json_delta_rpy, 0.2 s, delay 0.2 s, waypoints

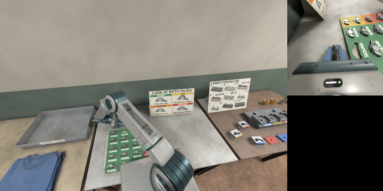R 493 174 28, -11 -85 -52, -99 14 -1, 20. Base. Camera 4 130 787, 71 -18 -68, -24 -97 0

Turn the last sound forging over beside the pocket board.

{"arm": {"position": {"x": 1.1, "y": 10.7, "z": -10.9}, "rotation": {"roll": 17.6, "pitch": -2.3, "yaw": -0.3}, "grip": 0.16}}
